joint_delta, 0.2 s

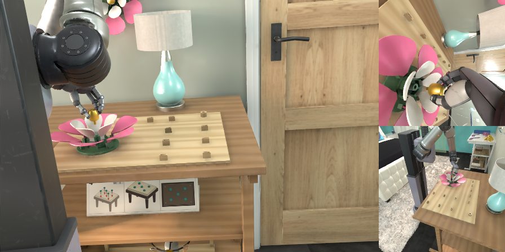R joints 141 2 42 130 -76 -76 129, 385 -98 917, -26 -36 -90, 78 -63 2, 23, tips 12 21 104, 18 58 106, 3 57 105, -10 52 102. Torso joints 747. Base. Camera -649 -340 1237, 94 -3 -35, -6 -100 -7

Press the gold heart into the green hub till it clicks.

R475492483497478524519485t502519494i499486496m501494498r500501500
